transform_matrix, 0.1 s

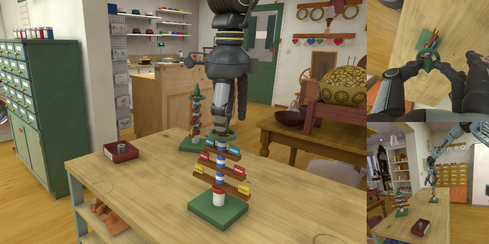R 465 -586 249, 0 1 -100, 100 1 0, 20, tips 0 -22 175, 30 98 175, 0 21 177, -30 96 176. Camera -91 -700 431, 89 34 -31, 37 -93 1
matrix: -0.015 1.000 -0.003 0.465 1.000 0.015 0.005 -0.586 0.005 -0.003 -1.000 0.249; gripper: 0.020; thumb: 0.000 -0.022 0.175; index: 0.030 0.098 0.175; middle: 0.000 0.021 0.177; ring: -0.030 0.096 0.176

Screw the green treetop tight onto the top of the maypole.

matrix: 0.409 0.912 -0.001 0.466 0.912 -0.409 0.007 -0.586 0.006 -0.003 -1.000 0.249; gripper: 0.005; thumb: 0.000 0.000 0.166; index: 0.030 0.097 0.176; middle: 0.000 -0.013 0.161
